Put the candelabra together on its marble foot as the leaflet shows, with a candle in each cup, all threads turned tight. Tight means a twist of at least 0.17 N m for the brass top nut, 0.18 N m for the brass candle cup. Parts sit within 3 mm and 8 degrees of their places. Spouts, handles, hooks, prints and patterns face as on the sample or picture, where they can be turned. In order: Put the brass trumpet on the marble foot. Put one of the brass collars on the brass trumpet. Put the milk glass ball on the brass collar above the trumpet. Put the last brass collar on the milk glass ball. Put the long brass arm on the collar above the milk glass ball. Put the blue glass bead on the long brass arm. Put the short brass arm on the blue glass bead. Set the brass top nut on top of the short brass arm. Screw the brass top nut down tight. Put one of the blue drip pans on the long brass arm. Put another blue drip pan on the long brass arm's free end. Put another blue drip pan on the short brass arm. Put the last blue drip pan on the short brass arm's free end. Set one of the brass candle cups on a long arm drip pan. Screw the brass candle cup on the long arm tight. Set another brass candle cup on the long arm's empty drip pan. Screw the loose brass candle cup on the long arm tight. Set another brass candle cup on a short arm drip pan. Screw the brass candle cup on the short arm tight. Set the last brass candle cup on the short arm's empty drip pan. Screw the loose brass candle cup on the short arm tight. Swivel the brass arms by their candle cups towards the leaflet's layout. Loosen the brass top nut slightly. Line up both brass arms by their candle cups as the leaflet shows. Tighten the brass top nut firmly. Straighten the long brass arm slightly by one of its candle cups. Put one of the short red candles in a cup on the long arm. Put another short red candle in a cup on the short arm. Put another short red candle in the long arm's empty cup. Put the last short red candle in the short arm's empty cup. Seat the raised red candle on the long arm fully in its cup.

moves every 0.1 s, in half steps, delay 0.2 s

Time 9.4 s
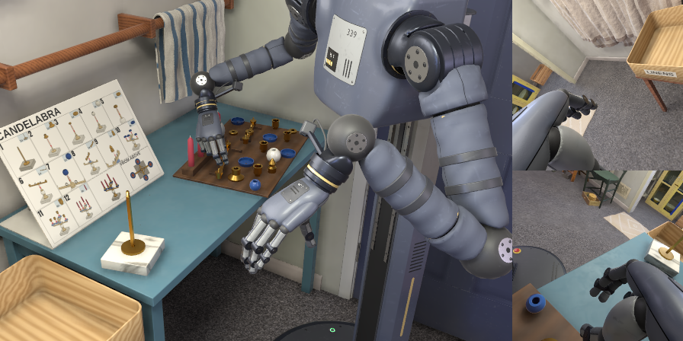C529 R482689607529596499498500400037t515521624i523573626m506573625r490540566l478539560e536615650 L516639433500600500591500541096t515512623i521394624m504394625r487393622l472396602e602638435

R523506538502496498500
R511502519
hold
R500500500
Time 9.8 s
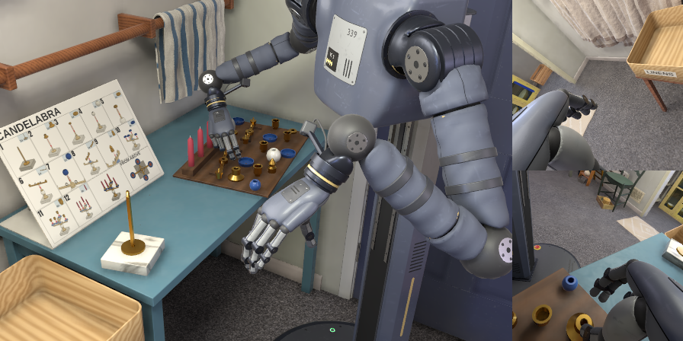C529 R491691621531595502507500400037t515520624i523573626m506573625r490540566l478539560e539612652 L516639433500600500591500541096t515512623i521394624m504394625r487393622l472396602e602638435

hold
hold
R500510500500498500500
R500524500
R500536500
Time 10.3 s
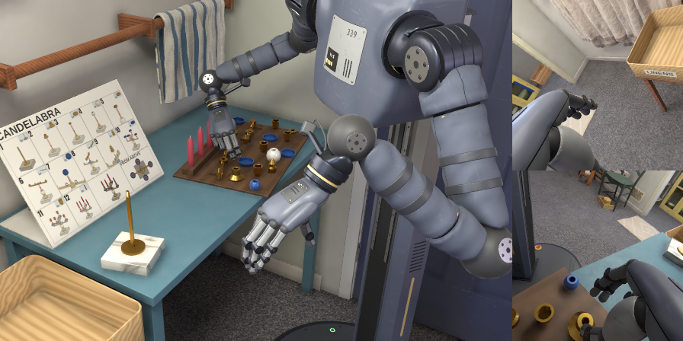C529 R491692622531595502507500400037t515521624i523573626m506573625r490540566l478539560e540612652 L516639433500600500591500541096t515512623i521394624m504394625r487393622l472396602e602638435

R502544500
R500546498
R500544498
R500534500
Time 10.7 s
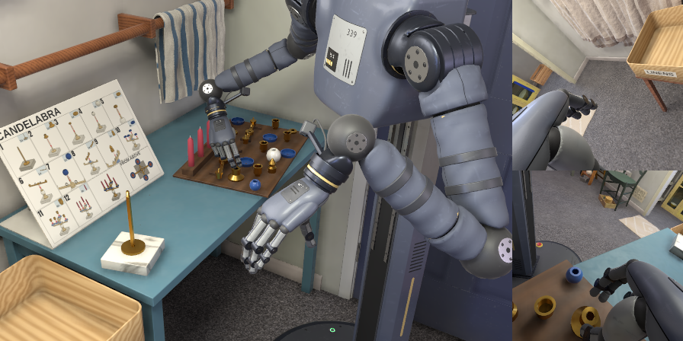C529 R491700622531595502508500400037t515521624i523573626m506573625r490540566l478539560e538616650 L516639433500600500591500541096t515512623i521394624m504394625r487393622l472396602e602638435

R500524500
R500512500
hold
hold
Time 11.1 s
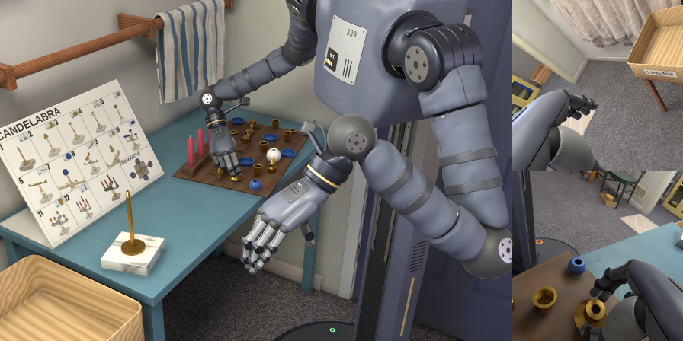C529 R491707622531595502508500400037t515521624i523573626m506573625r490540566l478539560e536620646 L516639433500600500591500541096t515512623i521394624m504394625r487393622l472396602e602638435

R500500500500498500500t500503500i500497500m500497500
Rt500506500i500494500m500495500
Rm500495500
R500500502t500505500i500494500m500495500
R500500502500502500500t500504500i500494500m500495500
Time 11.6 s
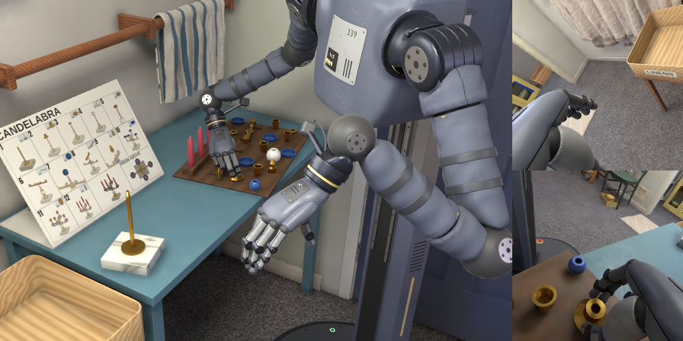C529 R491707622531595502508500400030t515524625i523569626m506569625r490540566l478539560e535620646 L516639433500600500591500541096t515512623i521394624m504394625r487393622l472396602e602638435

R500500500500504500500t500504500i500494500m500498500
R502500500500502500500t500502500i500499500m500501500
R500500500500498500500t500508498i500496499m500496499r500500499l501500499
R500500500t501516495i499492497m500492497r500500497l501500497
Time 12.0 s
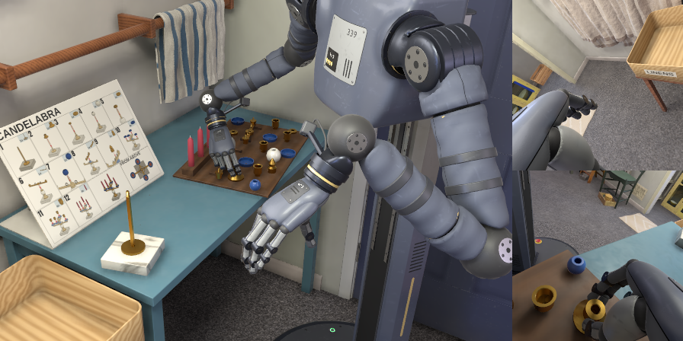C529 R491707622531595502507500400022t515528625i524563626m506566626r490540566l478539560e536620646 L516639433500600500591500541096t515512623i521394624m504394625r487393622l472396602e602638435

R500500500500498500500t502521493i498489496m500489496
Rr500500497l501500497
Rt502521493i498489497m500489496r500500497l501500497
R500498500500502500500r500500497
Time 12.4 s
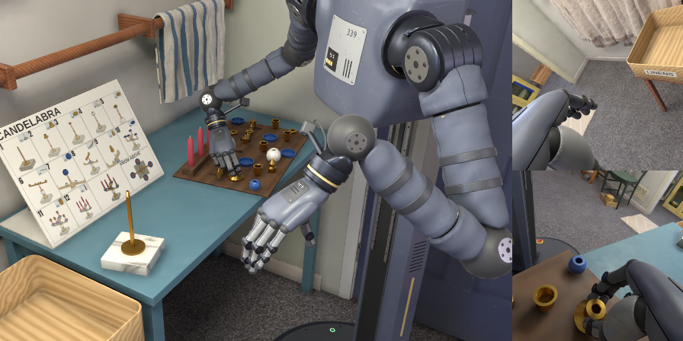C529 R491707622531595502508500400019t516530624i523562625m506565625r490540564l479539557e535620646 L516639433500600500591500541096t515512623i521394624m504394625r487393622l472396602e602638435

R500496500500504500500r500500497l500500498
R500488498i499489496r500500497l500500498
R498476498
R492460493500502500500r500501498l500501498
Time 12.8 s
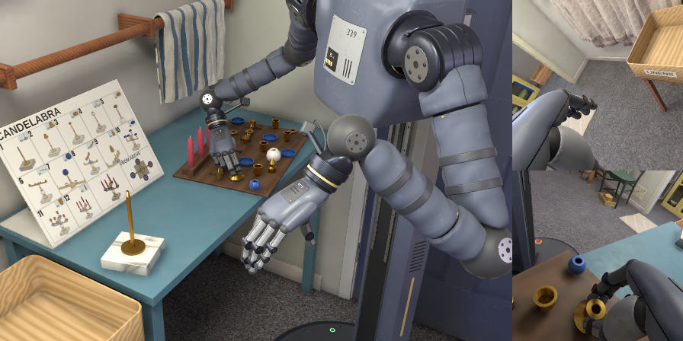C529 R491707622531595502507500400018t516530624i523562626m507564625r490540560l479539554e536620646 L516639433500600500591500541096t515512623i521394624m504394625r487393622l472396602e602638435

R483446481500508500500
R463436457500516500500
R443432435500524500500i498490497r499501499l500501499
R428436420500530500500
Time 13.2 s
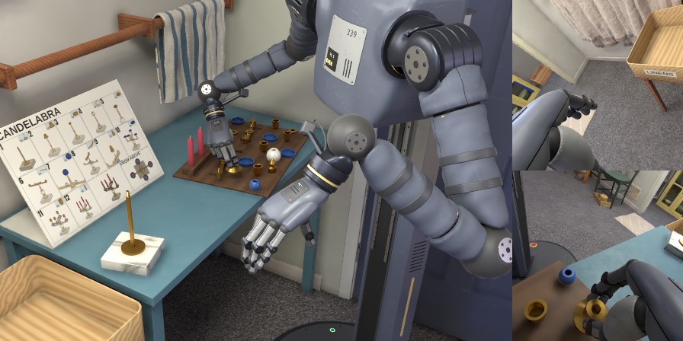C529 R489699620531595501504500400018t516530624i524561625m507564625r490541558l479540552e537617649 L516639434500600500591500541096t515512623i521394624m504394625r487393622l472396602e602638435

R421444412500534500500
R419450407500534500500r500501499l500501499e455514488
R417450407500532500500
R417452405498528500500
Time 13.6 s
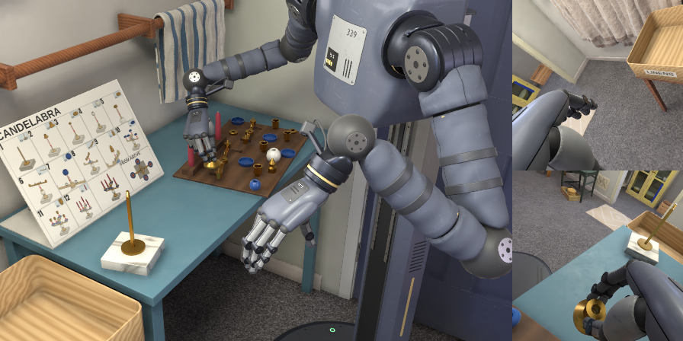C529 R474686603530595495483500402018t516530624i524562626m507564625r490541557l478541551e533618648 L516639433500600500591500541096t515512623i521394624m504394625r487393622l472396602e602638435

R417452405498524500500
R417452405500522500500
R417452405500520502500
R417452405500518502500
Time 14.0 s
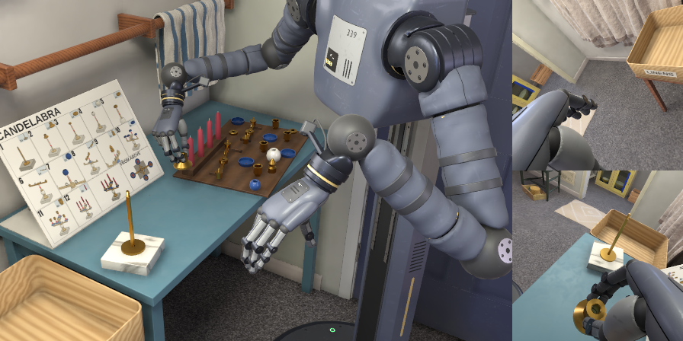C529 R456675582529595488462500407018t516530624i524562626m507564625r490542556l478542551e519622643 L516639434500600500591500541096t515512623i521394624m504394625r487393622l472396602e602638435

R417452405498516500500
R415452405498514500500
R417452407500512502500
R426456416500512502500
